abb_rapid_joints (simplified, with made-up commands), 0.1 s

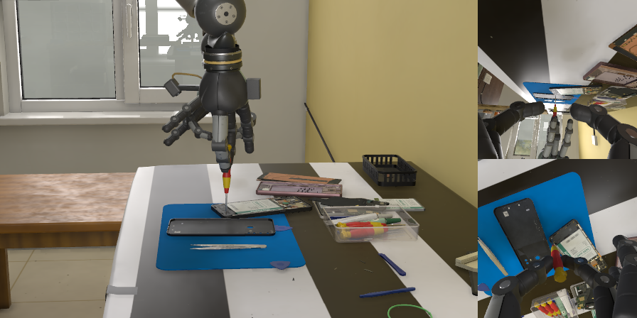R joints 79 8 -104 112 -74 -19 116, 352 40 801, 4 9 -100, 23 97 10, 5, tips 0 -13 144, 23 78 145, 0 11 146, -23 78 145. L joints 73 81 -116 112 -31 24 -64, 348 270 788, 0 -71 -71, 100 0 0, 29, tips 0 24 129, 23 -102 129, 0 -23 131, -23 -103 129. Torso joints 724. Base. Camera 322 -1054 1051, 4 97 -22, 100 -4 0
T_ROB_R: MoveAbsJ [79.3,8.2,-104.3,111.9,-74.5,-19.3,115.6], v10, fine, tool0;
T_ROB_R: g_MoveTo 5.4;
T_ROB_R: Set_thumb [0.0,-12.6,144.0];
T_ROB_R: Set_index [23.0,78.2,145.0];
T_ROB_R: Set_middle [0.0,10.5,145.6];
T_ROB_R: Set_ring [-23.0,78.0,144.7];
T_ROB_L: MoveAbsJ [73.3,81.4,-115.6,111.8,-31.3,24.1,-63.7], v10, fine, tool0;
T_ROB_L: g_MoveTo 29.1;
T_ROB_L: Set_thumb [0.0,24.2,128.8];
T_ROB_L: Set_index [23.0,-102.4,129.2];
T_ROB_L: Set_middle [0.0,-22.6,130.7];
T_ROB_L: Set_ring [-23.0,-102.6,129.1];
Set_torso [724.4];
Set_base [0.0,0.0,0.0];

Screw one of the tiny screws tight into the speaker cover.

T_ROB_R: MoveAbsJ [81.9,7.3,-106.9,112.5,-72.2,-18.3,123.1], v150, fine, tool0;
T_ROB_R: g_MoveTo 0.0;
T_ROB_R: Set_thumb [0.0,6.0,134.7];
T_ROB_R: Set_index [23.0,77.9,145.1];
T_ROB_R: Set_middle [0.0,-17.9,129.3];
T_ROB_R: Set_ring [-23.0,78.3,144.6];
T_ROB_L: MoveAbsJ [73.1,81.3,-115.7,111.7,-31.1,24.1,-63.7], v10, fine, tool0;
T_ROB_L: Set_thumb [0.0,24.1,128.8];
T_ROB_L: Set_index [23.0,-101.6,130.0];
T_ROB_L: Set_middle [0.0,-22.7,130.7];
T_ROB_L: Set_ring [-23.0,-102.6,129.2];
Set_torso [725.8];
